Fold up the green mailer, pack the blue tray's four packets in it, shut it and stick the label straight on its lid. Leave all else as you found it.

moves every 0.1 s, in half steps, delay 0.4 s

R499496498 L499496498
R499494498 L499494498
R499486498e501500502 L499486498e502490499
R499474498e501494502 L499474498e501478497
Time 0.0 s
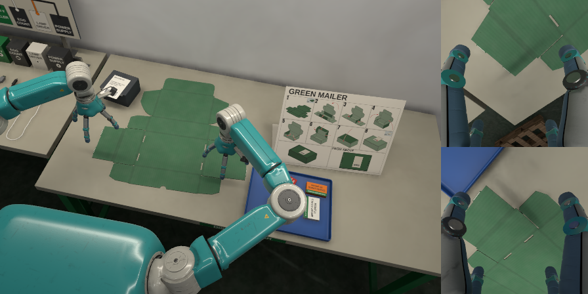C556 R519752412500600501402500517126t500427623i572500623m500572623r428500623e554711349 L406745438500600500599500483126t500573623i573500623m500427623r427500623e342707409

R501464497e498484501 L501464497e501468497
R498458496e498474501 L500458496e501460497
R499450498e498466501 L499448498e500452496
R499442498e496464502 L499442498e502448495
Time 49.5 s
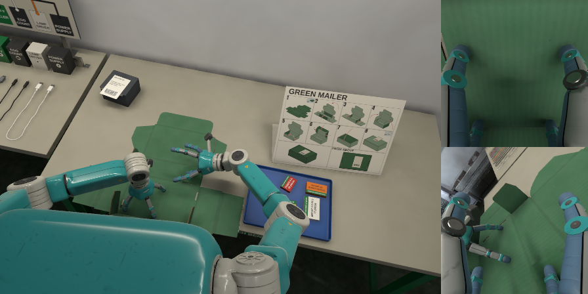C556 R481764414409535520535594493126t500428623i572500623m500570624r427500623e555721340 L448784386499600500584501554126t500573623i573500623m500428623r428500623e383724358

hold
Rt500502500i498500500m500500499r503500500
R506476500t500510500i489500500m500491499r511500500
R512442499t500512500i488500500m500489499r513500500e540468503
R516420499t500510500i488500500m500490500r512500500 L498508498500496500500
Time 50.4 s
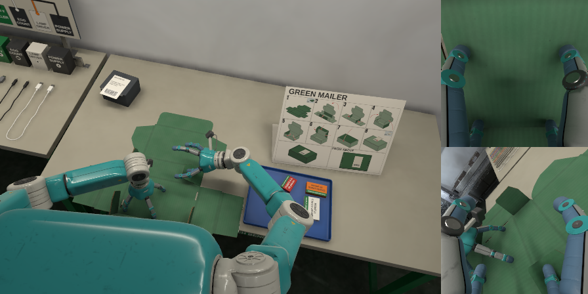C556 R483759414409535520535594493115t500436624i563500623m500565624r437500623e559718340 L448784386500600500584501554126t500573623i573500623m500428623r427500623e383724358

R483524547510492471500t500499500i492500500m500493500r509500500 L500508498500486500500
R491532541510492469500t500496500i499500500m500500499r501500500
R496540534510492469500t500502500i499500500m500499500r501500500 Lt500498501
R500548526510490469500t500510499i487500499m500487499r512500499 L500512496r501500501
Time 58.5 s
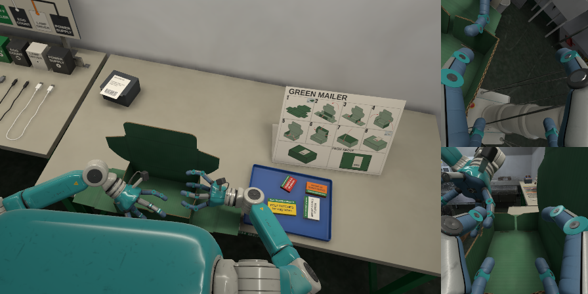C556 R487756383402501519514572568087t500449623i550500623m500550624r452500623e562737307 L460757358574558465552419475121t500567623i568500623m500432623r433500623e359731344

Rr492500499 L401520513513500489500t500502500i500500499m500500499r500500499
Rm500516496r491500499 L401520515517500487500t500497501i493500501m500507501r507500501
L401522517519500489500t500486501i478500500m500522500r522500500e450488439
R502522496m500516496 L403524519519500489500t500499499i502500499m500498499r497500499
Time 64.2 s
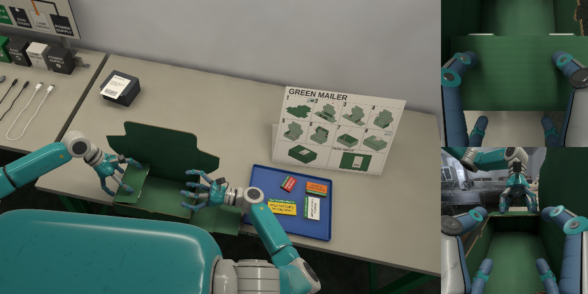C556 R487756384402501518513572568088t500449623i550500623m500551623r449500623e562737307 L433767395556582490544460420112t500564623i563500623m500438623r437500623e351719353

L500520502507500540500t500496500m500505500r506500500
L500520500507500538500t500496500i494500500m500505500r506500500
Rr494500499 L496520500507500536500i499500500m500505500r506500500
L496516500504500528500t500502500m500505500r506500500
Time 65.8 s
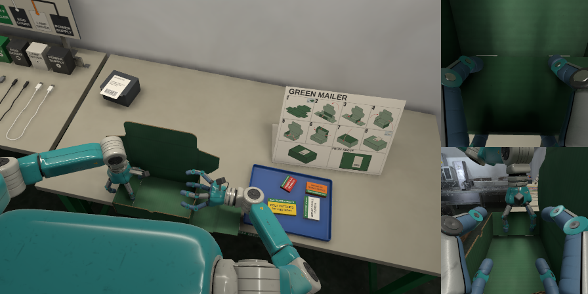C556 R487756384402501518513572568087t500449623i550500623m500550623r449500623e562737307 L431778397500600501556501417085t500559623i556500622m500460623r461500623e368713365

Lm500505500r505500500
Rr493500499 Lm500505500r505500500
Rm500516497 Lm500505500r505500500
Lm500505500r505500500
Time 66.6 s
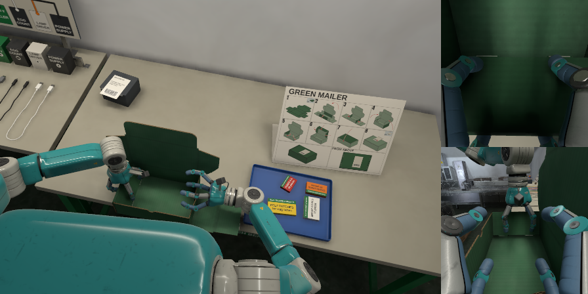C556 R487756384402501518513572568087t500449623i550500623m500550623r450500623e562737307 L431778397500600501556501417075t500559623i556500622m500471623r472500623e367713365

Lm500505500r505500500
Lm500505500r505500500
Lm500505500r505500500
Lm500505500r505500500
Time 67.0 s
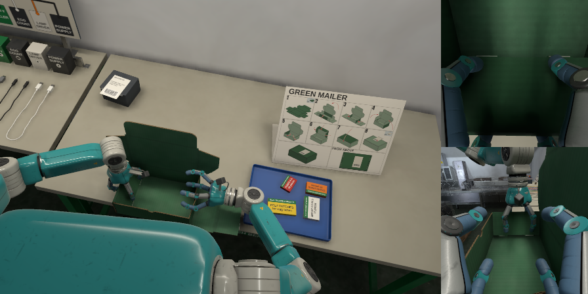C556 R487756384402501518513572568088t500449623i550500623m500551623r450500623e562737307 L431778397500600501556501417068t500559623i556500622m500477623r478500623e367713365

Rr495500499 Lm500505500r505500500
Rr495500498 Lm500505500r505500500
Lm500506500r505500500
Rr495500498 Lm500506500r505500500
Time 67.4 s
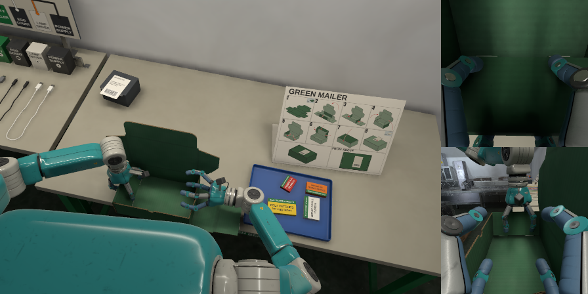C556 R487756384402501518513572568088t500449623i550500623m500551623r448500624e562737307 L431778397500600501556501417064t500559623i556500622m500482623r483500623e367713365

Lt500483500i484500500m500512493r512500493
Lt500470498i465500496m500525481r526500481
Lt500461492i451500487m500534467r535500466
Lt500472493m500531469r532500468
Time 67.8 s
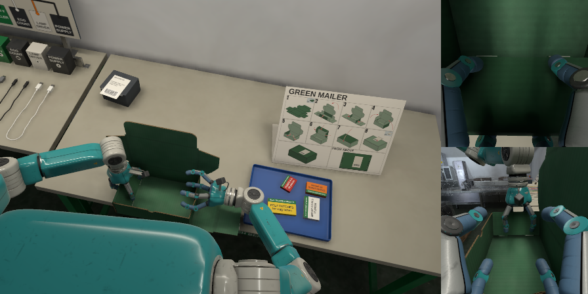C556 R487756384402501518513572568088t500449623i550500623m500551623r449500623e562737307 L431778397500600501556501417059t500559623i556500622m500487624r487500624e367713365

Lt500476490i467500484m500536471r537500471
Lt500486494i477500488m500545472r545500470
Rr493500499 Lt500488495m500545471r546500469
Li478500486m500547462r548500460
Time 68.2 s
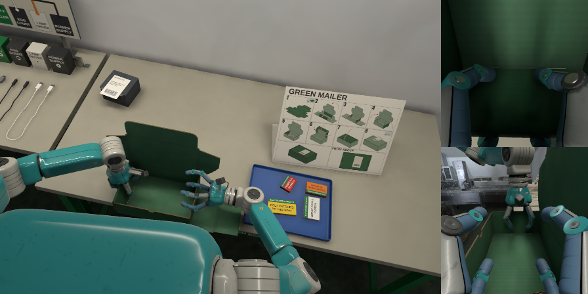C556 R487756384402501518513572568088t500449623i550500623m500551623r450500623e562737307 L430778397499600501557501418024t500533621i531500621m500495619r495500620e367713365

Rt500501500i499500500m500510498r497500500 Li477500485m500548454r549500453
R504514494t500510500i490500500m500493500r509500500
R503500492t500512500i488500500m500489500r512500500
R501486492i488500500m500488500r512500500
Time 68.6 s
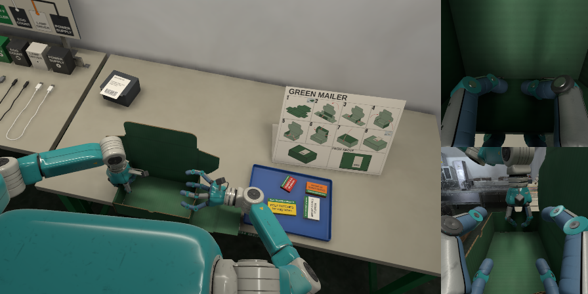C556 R487756384402501518514572568088t500449623i550500623m500551623r450500623e562737307 L430778397499600501557502418011t500520618i520500619m500495627r495500627e367713365

R498470496t500511500i488500500m500488500r512500500 Li477499485
R471470486500504500500t500512500i488500500m500488500r512500500 L500500502500504500500t500489494i477499485
R434480471500506494500t500504500i497500500m500496500r503500500 L499500508500508502500i477499485r549500452
R411484460501506492500t500510497i484500496m500484496r516500496e497502492 L495500514500508504500i477499485
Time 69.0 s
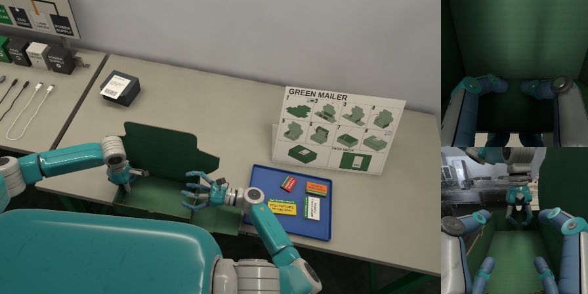C556 R487756383402502518514573567075t500456623i544500623m500545623r455500623e563737307 L430778397499600501556502417010t500520618i520500619m500496627r496500627e368713365

R407486460501508490500t500504500i496500500m500495500r504500500e496500502 L495502516500508506500i477499485
R405488467501508490500t500510497i487500496m500487496r512500496 L495502516500508506500i477499485
R404490473501506490500t500498501i503500501m500502501r498500501 L495502514502510504500i477499485
R403494489499502490500t500498501i503500501r498500501 L493502517502510504500i477499485
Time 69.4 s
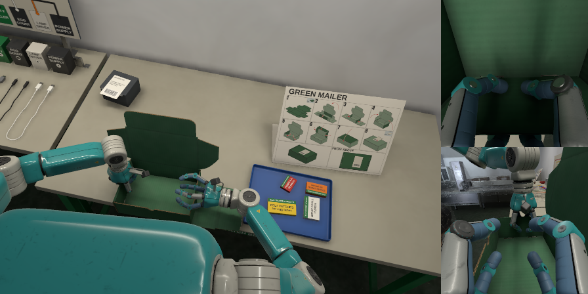C556 R481751380402503521516573566051t500469623i532500623m500533623r467500623e564737304 L430778398498600501554502416010t500520618i520500619m500496627r496500627e368712365

R404500507499500490500 L493502517500508506500i477499485m500548454
R403504519499498492500 L495504510500506504500i477499485
R404506525497498492500 L496504504i477499485
R402506527497496490500e425484577 Li478499485
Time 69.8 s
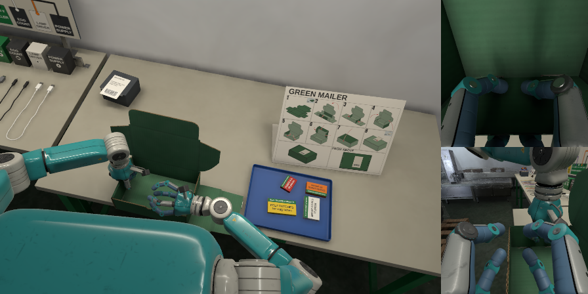C556 R460749372404510526525571566034t500476621i522500621m500523621r476500621e562737308 L429778401494600502548505413010t500520618i520500619m500496627r496500627e371710367

R404506529497496490500e411498550 Li477499485r549500453
R417508524497498492500 Li477499485
R435512519498500494500 Li477499485
R461522513498500494500 Li477499485
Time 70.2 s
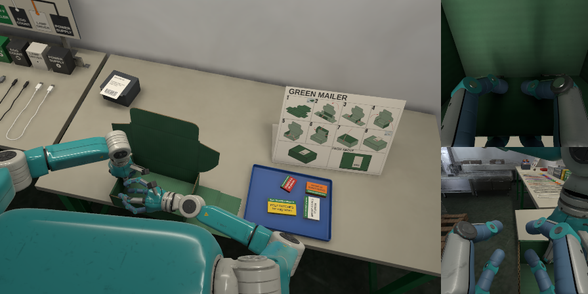C556 R439750376405516525529570565042t500472623i527500623m500528623r473500623e552733327 L429778404491600503544507411010t500520618i520500619m500496627r496500627e372709368

R484530507 Li477499485
R496534502 Li477499485
R500534498 Li477499485
R500526496500500500500 Li477499485
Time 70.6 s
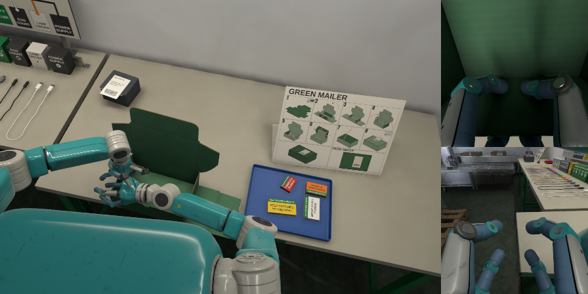C556 R420753381405522523532569565042t500472623i527500623m500528623r473500623e533732336 L428778404491600503544507411010t500520618i520500619m500496627r496500627e372709368

Li477499485
Rm500510503 Li477499484
Rm500513503 Li477499484
Rm500516504 Lt500491495i479499486m500545460r546499459
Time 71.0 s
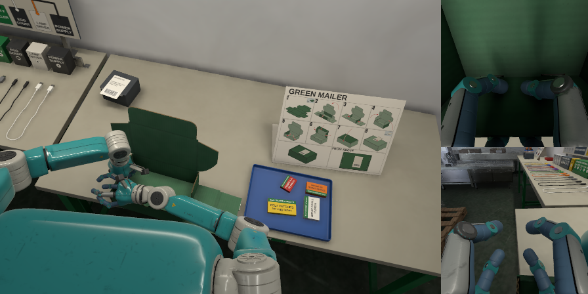C556 R419758383405522524532568566035t500472623i527500623m500521621r473500623e531734335 L428778404491600504544507411010t500519618i520500619m500496627r496500627e372709368

R499516490m500518504 L500502500498500498500t500496498i490499495m500524486r524500486
R499518490m500519504 L500498500498500494500t500501500i500500501m500499500r499500500e496510494
Rm500521503 L500496500497500492500t500502500i502500500m500497498r495500499
Rm500522503 L500494500497500492500t500503500i503500500m500496498r494500499
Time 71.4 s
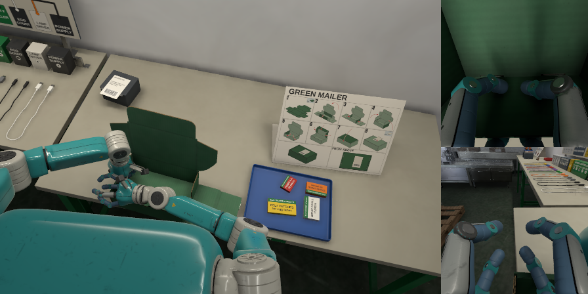C556 R419759383406523524533567566033t500472623i527500623m500518621r473500623e531734335 L428778404491600504544507411010t500519618i520500619m500496627r496500627e372709368

R501518490m500524503 L500492500497500492500t500503500i504500500m500496497r497500497
R501520492m500524503 L500492500497500492500t500513502i512500502m500486496r488500497
Rm500525502 L500494500t500515504i513500503m500477495r481500497
Rm500526502 L500496502500500498500t500511504i510500503m500472494r479500498
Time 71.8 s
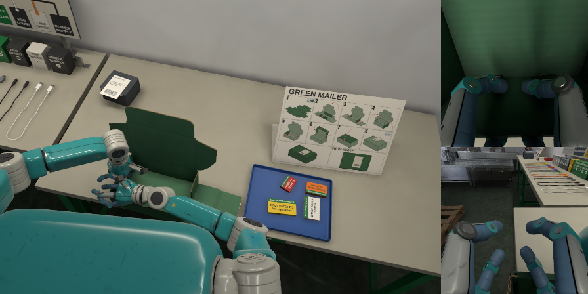C556 R419759383406523524533567567034t500472623i527500623m500520622r473500623e530734335 L428778404494600502544505411014t500521618i520500619m500493628r493500628e371710367

R503508492m500527502 Lt500503502i504500502m500484499
R506490494m500527502 Lt500498501i499500501m500494501
R504474496m500526501 Lt500496501i497500501
R502460498m500519500e516482521 Lt500496501r499500500
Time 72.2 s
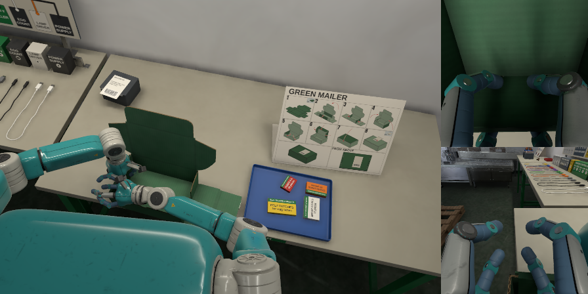C556 R418759383406523524533567567036t500472623i527500623m500522622r473500623e530734335 L428777403499600501545501411036t500532620i530500621m500483623r484500624e369710367

R500462494m500503500e511486513 Lt500497500i499500500
Rm500485499 Lm500501501
Rm500481499
R500496498m500484499
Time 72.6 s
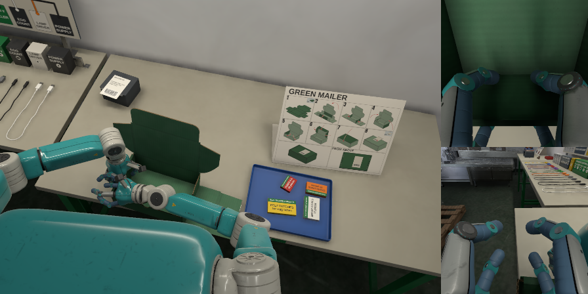C556 R419756383406524523533568566056t500472623i527500623m500541625r473500623e533731338 L428777404499600501545501411054t500534623i533500623m500467622r469500623e369710367

Rm500491499
hold
R500496496 L500498496
R500496494
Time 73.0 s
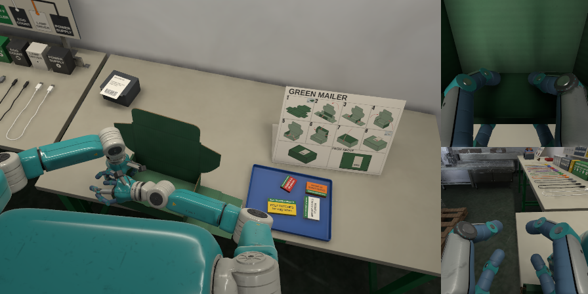C556 R419752382405523523533569565052t500472623i527500623m500537624r473500623e534730340 L428777404499600501545501411050t500531623i531500623m500468623r468500623e369710367

L500498496
hold
L500498498
hold
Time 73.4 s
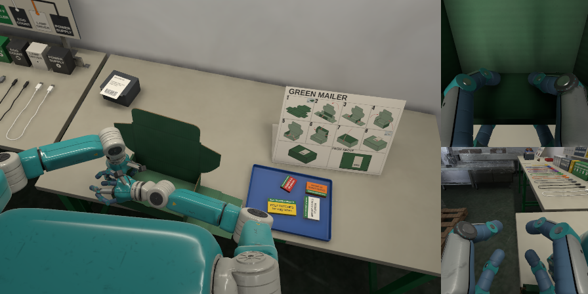C556 R419752382405523523532569565043t500472623i527500623m500529623r473500623e534730340 L428777404499600501545501411049t500531623i532500623m500468623r468500623e369710366

R510498495t500494500i507500500m500506500r493500500 Lt500506500i506500500m500494500r494500500
R541496487500498500500t500486500i515500500m500514500r485500500 Lt500515500i514500500m500486500r486500500
R573494477t500478500i522500500m500522500r478500500 L500482498t500522500i522500500m500478500r478500500
R590492466t500475500i527500500m500526500r473500500 L502444498t500525500i526500500m500474500r474500500
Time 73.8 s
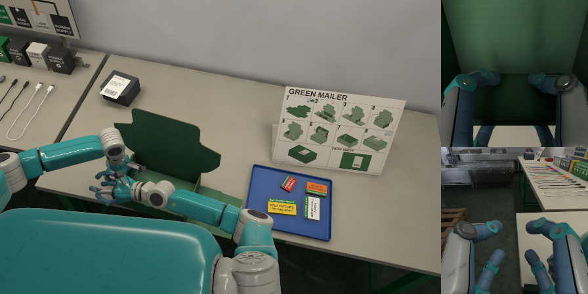C556 R419752382405523523532569565043t500472623i527500623m500528623r473500623e534730339 L428777404499600501545501411049t500531623i532500623m500468623r468500623e369710366

R593490455t500478500i524500500m500524500r476500500 L502418498500496500500t500523500i525500500m500475499r475500499
R593492451496502496500 L504430496500486500500r483500499
R593494451492504495500m500508499 L508456493500476500500t500509499
R595496451490504495500 L509478491500468500500
